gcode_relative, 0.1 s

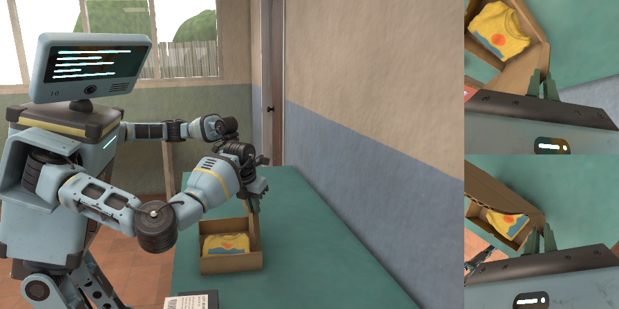R 581 -153 233, 23 26 -94, 74 -67 0, 10. L 579 160 233, 23 -25 -94, 74 67 0, 9. Base. Camera 433 -1147 693, 8 96 -27, 99 -9 -3

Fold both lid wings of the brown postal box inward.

T1 G91 G1 X-1.8 Y1.4 Z0.4 A0.0 B0.0 C-3.6 S9.2
T2 G91 G1 X-1.3 Y-1.3 Z0.0 A0.0 B0.0 C3.5 S8.8
